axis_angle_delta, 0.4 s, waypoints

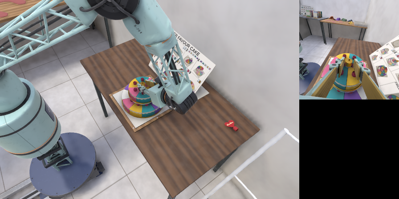R 630 -207 168, 0 84 -53, 100 0 0, 38. Base. Camera 265 -797 971, 33 49 -80, 83 -56 0

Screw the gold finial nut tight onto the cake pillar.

position: -0.1 0.8 1.6; rotation: -0.77 -0.26 0.59 25.7
base: 0.0 0.0 0.0
